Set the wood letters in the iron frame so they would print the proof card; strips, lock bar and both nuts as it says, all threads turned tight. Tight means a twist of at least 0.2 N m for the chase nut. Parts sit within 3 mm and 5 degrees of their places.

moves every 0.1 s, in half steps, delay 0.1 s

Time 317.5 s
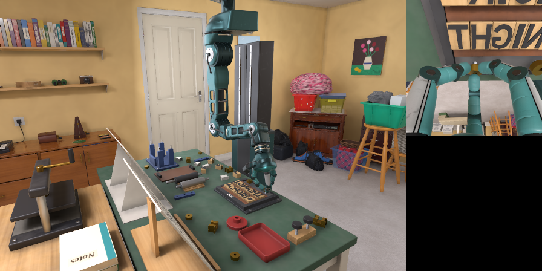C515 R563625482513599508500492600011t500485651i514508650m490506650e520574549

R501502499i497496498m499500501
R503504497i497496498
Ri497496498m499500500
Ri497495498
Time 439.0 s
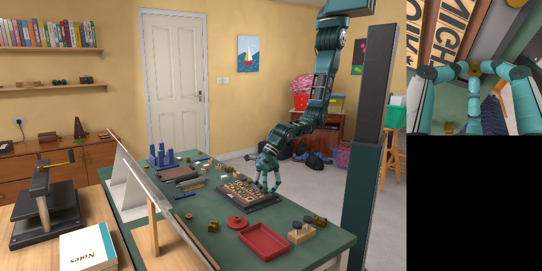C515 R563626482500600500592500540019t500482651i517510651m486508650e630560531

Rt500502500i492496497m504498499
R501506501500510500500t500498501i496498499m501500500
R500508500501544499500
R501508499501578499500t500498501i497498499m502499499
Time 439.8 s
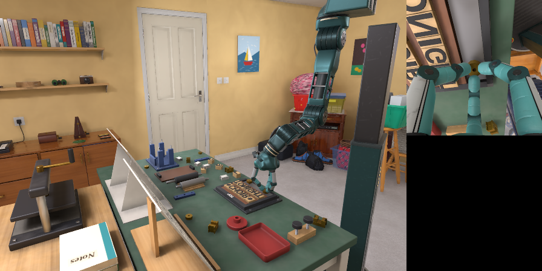C515 R563625482500600499597500475012t500485649i514508650m488507650e626558524

R501508499501614499500t500503499i492495496m507496496
R501508499501614499500t500504498i491495495m508495495
R501508499501614499500t500504498i490494495m509495495
R503508500501612499500
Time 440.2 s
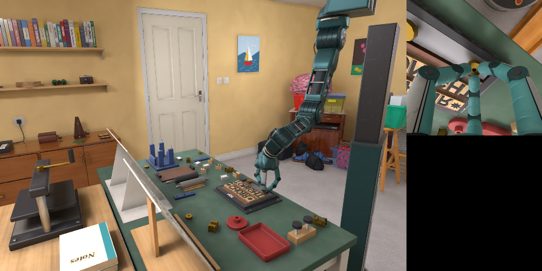C515 R563625482499600499539499408012t500486649i513508650m488507649e613550511

R503508500501614499500
R503508500500614497500
R503508500500612497500
R504508498500612497500
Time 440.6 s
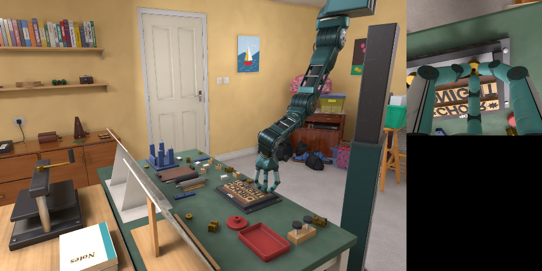C515 R563625482498600500469499405011t500486649i513507650m488507649e603542506

R504508498500612497500
R504508498499612499500
R504508498499612499500
R504508498499614499500
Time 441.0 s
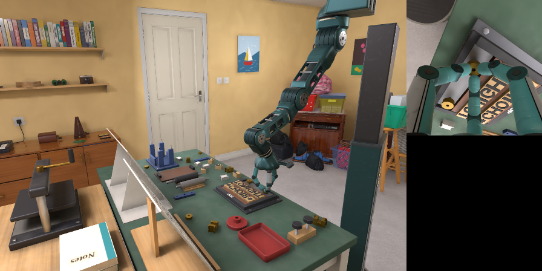C515 R563625482499600501406499466011t500486649i513507650m488507649e596539510

R504508496499614499500
R504508496499612499500
R504508498499612499500
R506508500499612499500
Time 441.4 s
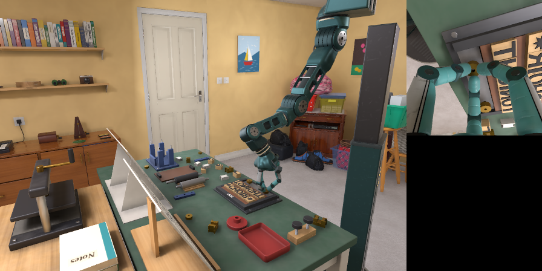C515 R563625482499600501411499545011t500486649i511506649m487508650e604549521

R507508498499612499500
R507508498497610500500t500505498i492495495m511494494
R507508495497580500500t500502500i495497497m508495496
R505508494497538500500t500496501i502501500m500500499
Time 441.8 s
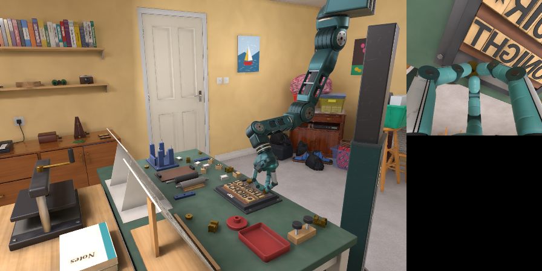C515 R563625482500600501467499595011t500486649i511507649m487508650e616556528

Rt500491503i508505502m493504502
R504506496500498500500t500489504i509505503m492505503
Rt500491503i510506504m491505504
R500502500t500496501m495503502
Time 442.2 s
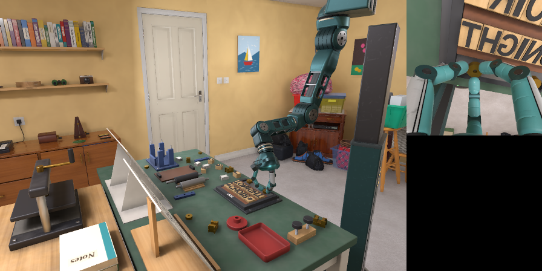C515 R563626481500600500474500597027t500477652i519511651m481511652e617557529

Rt500499500i502501501m499501501
Ri502501501m501500500
hold
Ri502501500
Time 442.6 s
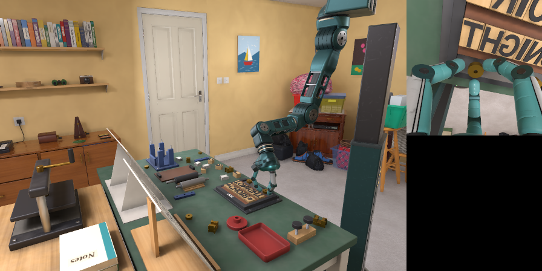C515 R564626482500600500474500597032t500475653i521512653m478513653e617557529

R500502500t500502500i500500501m501499500
R500506500i500500501
R500508500t500504500i497498501m505497500
Rt500505500i496498500
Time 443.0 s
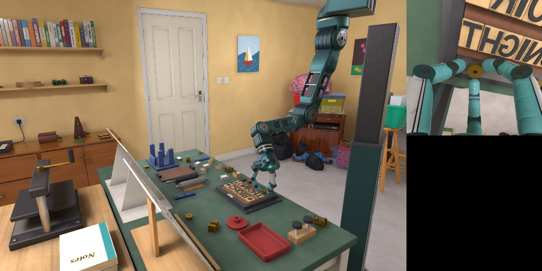C515 R563626482500600500474500597029t500477653i519511652m479512653e617556529

Rt500505500i496498500m505497499
Rt500505500i501501500m506497499
R501504499t500503499i497498499m505497498
Rt500515492i481489489m521488488
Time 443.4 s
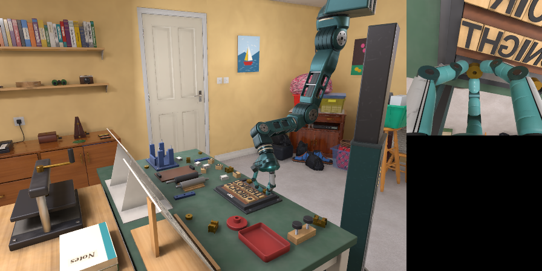C515 R563627482500600500475500597021t500481653i517510652m483510653e617556529

Rt500526484i468481476m533481474
Rt500531479i462478467m539478466
hold
Rt500529481m537479468
Ri463479469
Rt500525485i466481475m533482474
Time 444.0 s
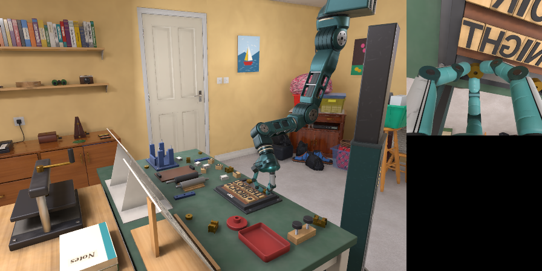C515 R564627482500600500474500597017t500484651i516509651m485508652e617556529

Rt500520489i472484481m528485481
R499500499499506499500t500524485i467481475m533482475
R499500499499518499500t500527483i463479470m536480471
R499502499500530500500t500528481i462478467m537480468
R500500500500534500500m537480468
